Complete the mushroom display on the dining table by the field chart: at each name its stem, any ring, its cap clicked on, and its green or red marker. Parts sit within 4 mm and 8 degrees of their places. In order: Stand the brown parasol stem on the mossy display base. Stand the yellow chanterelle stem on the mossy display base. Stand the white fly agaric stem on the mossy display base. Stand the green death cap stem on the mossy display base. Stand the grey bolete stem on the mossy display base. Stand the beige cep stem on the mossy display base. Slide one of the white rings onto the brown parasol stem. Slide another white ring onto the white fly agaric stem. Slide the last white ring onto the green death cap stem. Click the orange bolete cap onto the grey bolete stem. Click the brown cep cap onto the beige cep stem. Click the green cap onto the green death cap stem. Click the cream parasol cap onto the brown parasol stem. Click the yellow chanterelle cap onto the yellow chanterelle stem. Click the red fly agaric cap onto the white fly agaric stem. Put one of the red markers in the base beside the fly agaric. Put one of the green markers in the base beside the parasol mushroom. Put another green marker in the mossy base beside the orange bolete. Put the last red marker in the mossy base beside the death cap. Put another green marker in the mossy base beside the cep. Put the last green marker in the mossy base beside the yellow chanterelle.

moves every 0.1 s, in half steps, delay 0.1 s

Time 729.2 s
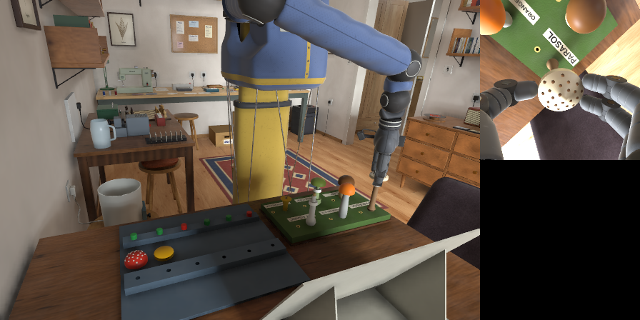C521 R620593464507599512543486589055t500460665i515537666m485538664e514466440

Rt500501499m500501502
Rt500501498
R502494502t500499501
R502484502t500499501
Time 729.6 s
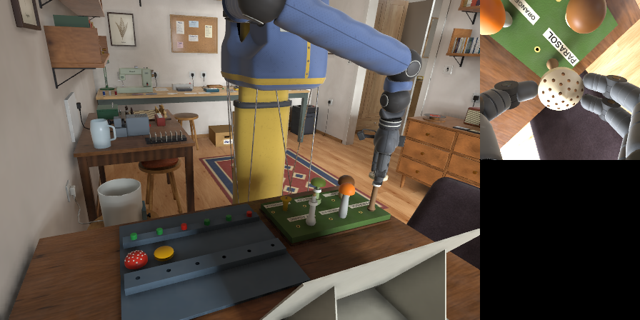C521 R620593464507599512543486589055t500461664i515538667m485539666e514466440

R500472502t500499501i500501500
R490460500
R478454497
R452460485
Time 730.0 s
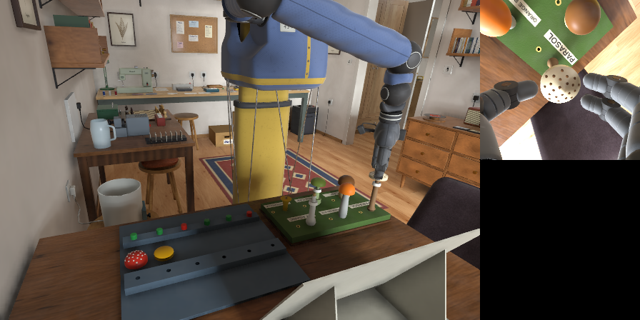C521 R618585464508599512543486589056t500461664i515539667m485539666e510462440

R425474474498500502500e428476496
R409488469e414482499
R405498469e412490501
R401506467498500502500e408498505
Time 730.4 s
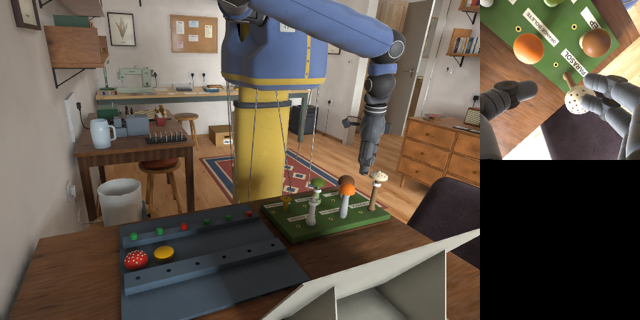C521 R599582457507599511543487590056t500461664i515539667m485539666e492458439

R401510467e408496509
R401514467498500502500
R403512467
R401514469498500502500
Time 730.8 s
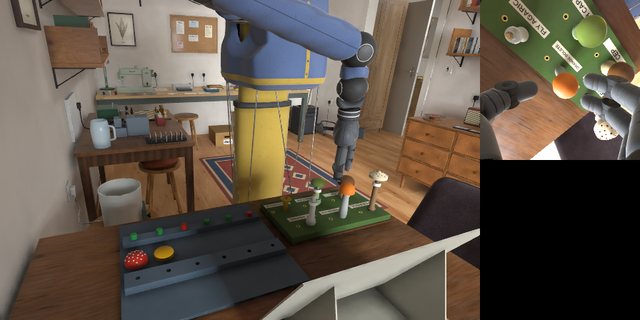C521 R577585449506599509543489590056t500461664i515539667m485539666e472457442

R401514467e417498518
R403514467496500502500
R403512467
R401512469498500504500
